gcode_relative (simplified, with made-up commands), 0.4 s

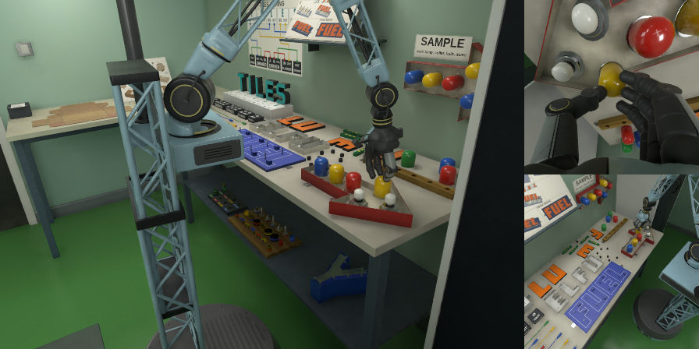R 629 -206 107, 15 -1 -99, 26 97 3, 23, tips 0 -20 173, 30 21 177, 0 27 177, -30 20 177. Camera -162 -1074 630, 34 84 -42, 92 -39 -4

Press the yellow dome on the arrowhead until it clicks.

G91 G1 X1.4 Y0.9 Z20.3 A0.0 B0.0 C0.0 S57.0
M100 (thumb) 0.0 -24.2 2.0
M100 (index) 0.0 21.2 1.2
M100 (middle) 0.0 21.5 1.4
M100 (ring) 0.0 21.8 1.2
